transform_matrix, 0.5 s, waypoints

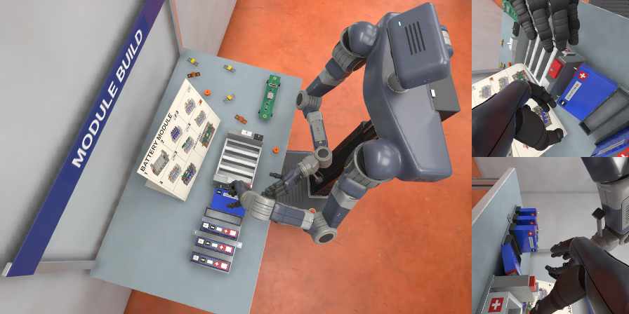R 327 204 140, 85 -4 -53, 26 90 35, 96, tips 15 -12 123, 21 106 124, 4 106 125, -13 107 122, -28 104 102. L 478 268 159, 60 17 -78, 20 92 35, 37, tips 15 -21 125, 24 -73 126, 7 -73 126, -10 -40 66, -21 -39 60. Base. Camera 510 481 1244, -4 -33 -94, -100 -3 5
right matrix: -0.461 0.262 0.847 0.327 0.438 0.898 -0.040 0.204 -0.772 0.353 -0.529 0.140; gripper: 0.096; thumb: 0.015 -0.012 0.123; index: 0.021 0.106 0.124; middle: 0.004 0.106 0.125; ring: -0.013 0.107 0.122; little: -0.028 0.104 0.102
left matrix: -0.778 0.197 0.597 0.478 0.363 0.916 0.170 0.268 -0.514 0.349 -0.784 0.159; gripper: 0.037; thumb: 0.015 -0.021 0.125; index: 0.024 -0.073 0.126; middle: 0.007 -0.073 0.126; ring: -0.010 -0.040 0.066; little: -0.021 -0.039 0.060
base: 0.000 0.000 0.000

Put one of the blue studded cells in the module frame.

right matrix: -0.327 0.017 0.945 0.341 0.327 0.940 0.096 0.276 -0.887 0.340 -0.313 0.090
left matrix: -0.778 0.197 0.597 0.478 0.363 0.916 0.170 0.268 -0.514 0.348 -0.784 0.159; middle: 0.006 -0.073 0.126
